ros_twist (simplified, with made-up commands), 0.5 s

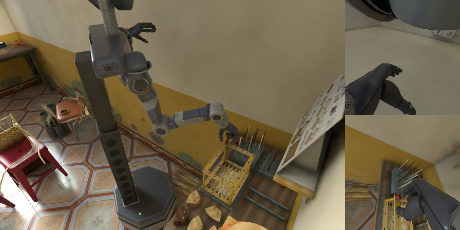R 471 -348 204, -14 0 -99, 99 1 -14, 15, tips 15 26 124, 15 68 126, 6 44 74, -10 40 66, -22 39 59. L 279 318 601, 89 -2 -45, -35 58 -73, 96, tips 15 12 123, 21 -106 124, 4 -106 125, -13 -107 122, -28 -104 102. Base. Camera -33 -979 980, 25 75 -62, 94 -35 -5

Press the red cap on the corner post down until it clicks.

right_twist: {linear: {x: -0.006, y: -0.002, z: -0.022}, angular: {x: 0.00, y: 0.00, z: -0.02}}
right_gripper: {position: 0.015}
right_thumb: {thumb_x: 0.000, thumb_y: 0.000, thumb_z: 0.000}
right_index: {index_x: 0.000, index_y: 0.000, index_z: 0.000}
right_middle: {middle_x: 0.000, middle_y: 0.000, middle_z: 0.000}
right_ring: {ring_x: 0.000, ring_y: 0.000, ring_z: 0.000}
right_little: {little_x: 0.000, little_y: 0.000, little_z: 0.000}
left_twist: {linear: {x: -0.001, y: 0.001, z: 0.000}, angular: {x: 0.00, y: 0.00, z: 0.00}}
left_gripper: {position: 0.096}
left_thumb: {thumb_x: 0.000, thumb_y: 0.000, thumb_z: 0.000}
left_index: {index_x: 0.000, index_y: 0.000, index_z: 0.000}
left_middle: {middle_x: 0.000, middle_y: 0.000, middle_z: 0.000}
left_ring: {ring_x: 0.000, ring_y: 0.000, ring_z: 0.000}
left_little: {little_x: 0.000, little_y: 0.000, little_z: 0.000}
cmd_vel: {linear: {x: 0.000, y: 0.000}, angular: {z: 0.000}}
